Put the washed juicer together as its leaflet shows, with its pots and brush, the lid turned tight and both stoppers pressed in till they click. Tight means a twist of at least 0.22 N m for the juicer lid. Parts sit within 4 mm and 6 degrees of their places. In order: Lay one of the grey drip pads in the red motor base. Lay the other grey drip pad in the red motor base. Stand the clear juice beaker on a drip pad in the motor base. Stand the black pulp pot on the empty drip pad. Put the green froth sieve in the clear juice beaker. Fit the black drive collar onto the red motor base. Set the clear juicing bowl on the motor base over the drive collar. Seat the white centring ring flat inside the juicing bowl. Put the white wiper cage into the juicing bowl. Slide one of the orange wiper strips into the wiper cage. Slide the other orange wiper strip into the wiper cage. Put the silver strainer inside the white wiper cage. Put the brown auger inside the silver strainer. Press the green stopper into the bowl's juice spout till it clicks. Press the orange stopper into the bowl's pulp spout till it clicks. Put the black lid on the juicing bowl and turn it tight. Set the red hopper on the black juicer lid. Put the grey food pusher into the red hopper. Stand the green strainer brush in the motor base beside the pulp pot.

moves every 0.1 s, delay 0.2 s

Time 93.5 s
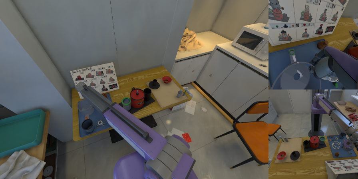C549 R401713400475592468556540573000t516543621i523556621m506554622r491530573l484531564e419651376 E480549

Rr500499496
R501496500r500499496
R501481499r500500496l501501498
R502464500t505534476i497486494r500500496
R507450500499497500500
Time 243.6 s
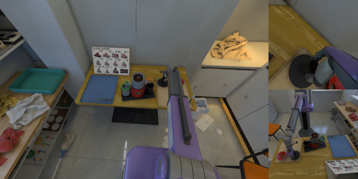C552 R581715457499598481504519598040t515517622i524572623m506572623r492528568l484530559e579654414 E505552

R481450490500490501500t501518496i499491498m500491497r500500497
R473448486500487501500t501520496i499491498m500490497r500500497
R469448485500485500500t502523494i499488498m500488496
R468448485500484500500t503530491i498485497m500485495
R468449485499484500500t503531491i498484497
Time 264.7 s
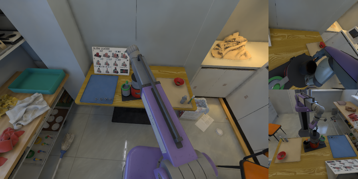C552 R511655423485598488578519559056t515512622i523583623m506583623r492532579l482532570e507603385 E505552

R500491500500474500500
R500490501500474500500
R500489501500473500500
R500489500500473501500
R500489500501473501500
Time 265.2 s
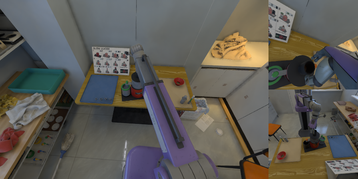C552 R511651424491598483545519587056t515512622i523583623m506583623r492532579l482532570e513599382 E505552

R501489500501474501500
R501489501500476500500
R500490500500479500500
R500494500500486500500
R501497499
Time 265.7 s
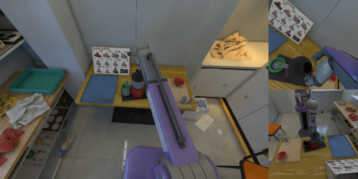C552 R511646424499598481506519598056t515512622i523583623m506583623r492532579l482532570e519595382 E505552

hold
hold
Rt500498500i501503499
Rt500487502i500516496m500509499r499502506l500500502
Rt499470498i499531489m500524495r497521526l497508516
Rt500459488i498539480m499539486r494559536l491537532
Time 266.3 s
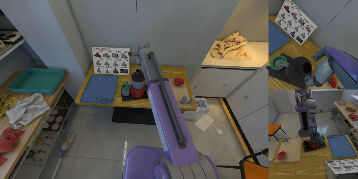C552 R511646424500598481500519598063t515508623i524588622m506585623r491532580l482532571e520595382 E505552

Rt498466483i498527483m498535484r496584520l487573519
Rt499480486i499515488r499574498l488578494
Rt501492491i499507493m499512491l494553479
Rr502517491l499524480
Rr501509493l501509489
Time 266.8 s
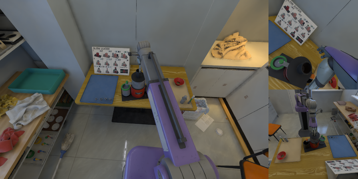C552 R511646424500598481500519598093t514464607i521628601m504628606r487623606l467615588e520595382 E505552

R510504501501501501500t500502501i500496504m500496504r500498502l503496504
R526514505501502500500t500506504i500492508m500491508r500495505l502496505
R542523509502504500500t500509507i500489510m500489510r500490508l502493508
R550528512502505500500t500510508i500495504m500496504r500496504l501498502
R552529512503505500500t500504504i500495504m500496504r500496503l501498503
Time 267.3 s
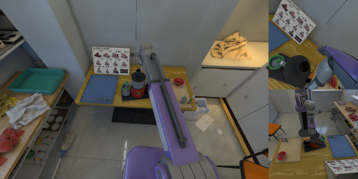C552 R519650426499598482503518598093t515468609i521622606m504623611r488624607l470618585e526599383 E505552

R553530512503505499500t500502503l501498502
R553530512503505499500t500503503i500499501m500499501
R553530513503506499500t500510506i500495502m500497501
R552530513503506499500t499500500i500499500m500499500
R551529512503505499500t500501500i500498501m500498501
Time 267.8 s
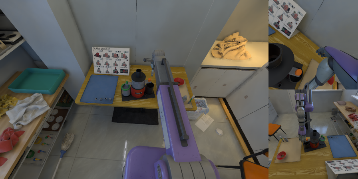C552 R544665433498599486512514598093t515477617i521617610m504620614r488620610l471614588e546612387 E505552

R552529512503505499500t500506502i500496502m500497501
R553530512503505499500t500498499i500501500m500501500
R553530513504505499500t500497498
R552529512504505499500
R552530512503506499500
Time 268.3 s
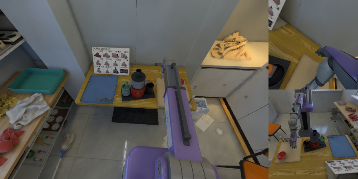C552 R569680440498600491520510598093t515478617i521616611m504618615r488620610l471614588e565626392 E505552

R551529512503506499500t500499499
R551530513503505499500
R551529512503505498500
R552530512503505498500
R551529512503506498500
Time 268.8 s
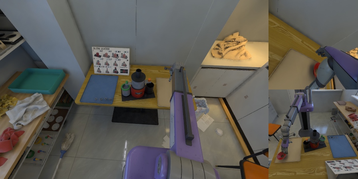C552 R594695447498600495529505596093t515476615i521617611m504619614r488620610l471614588e584640397 E505552

R551529513503505499500
R549528512503505499500
R541525510502504499500
R528520507502503499500
R514514503501502499500
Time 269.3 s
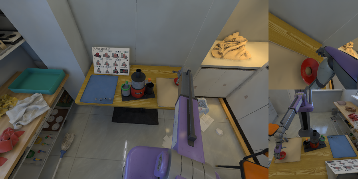C552 R617710453499600499536501593093t515477615i521617611m504619614r488620610l471614588e602653403 E505552

R505509501
R501505499
hold
R500500499
hold
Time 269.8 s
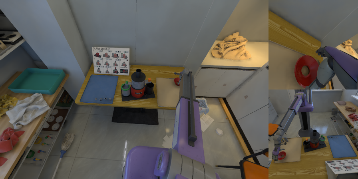C552 R621715454500600500538500592093t515477615i521617611m504619614r488620610l471614588e605658404 E505552

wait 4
R499499499
hold
hold
hold
R499507500
R499514500
R499516500
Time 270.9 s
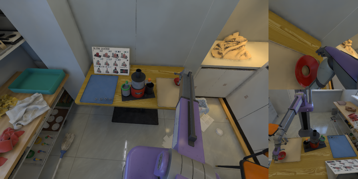C552 R621715454500600500538500592093t515477615i521617611m504619614r488620610l471614588e605659404 E505552

R500510499
R500505499
hold
hold
hold
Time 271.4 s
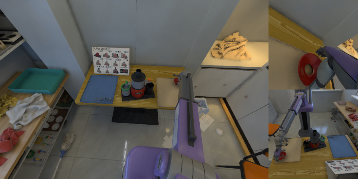C552 R620721454500600500538500592093t515477615i521617611m504619614r488620610l471614588e604664405 E505552

Rt500504502i500496503m500496503r500497502l500499501
Rt500505503i500495504m500494504r500496503l500498502
Rt500505502i500495504m500494504r500496503l500498502
Ri500494504m500494504r499496503l500497503
Ri500492504m500494503r499496503l500497503
Rt500501500i500492504m500494503r500495503l500495504
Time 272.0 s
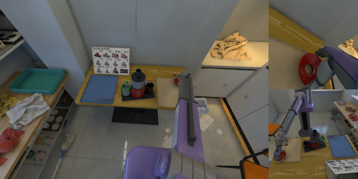C552 R620721454500600500538500592093t515482618i521611615m504612619r488615614l471612591e604664405 E505552

Rt500502501i500493503m500494503r500495503l500495503
Rt500503502i500499500m500495502r500495503l500496503
Rm500495501r500495503l500495503
Rt500501500i500498501m499500500r500494502l500495504
Rt500511503i500493503m500497501r500492501l501494504
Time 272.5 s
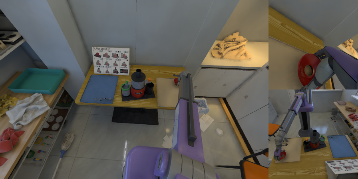C552 R620721454500600500538500592093t515483619i521605618m504605623r487608618l471605596e605664405 E505552

Rt500523504i500487504m500493501l501495503
Rt501531504i500483504m500489501
Rt500529503r500495501
Rt499527502i499482504m500488501r501493502
Rt498526502m501488502
hold
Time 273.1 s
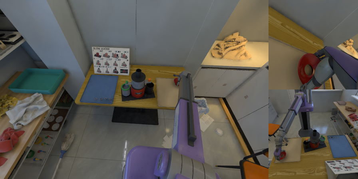C552 R620721454500600500538500593093t517488621i522605619m504605622r487602619l472598600e605663405 E505552

hold
R492485497501498500500
R483470495501497500500
R472457492501496500500t496525501
R467453490500496500500
R464452488500495501500
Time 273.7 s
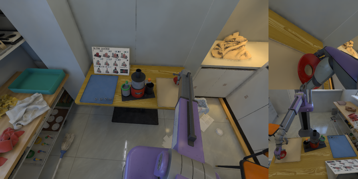C552 R614712453500600500535500594093t517488621i521605619m504606623r487602619l472598600e600655402 E505552

R463451489500495501500
R462451489500495501500t495524501m501486501
R462451489500495501500
R462452489500495501500
R462452489500495501500
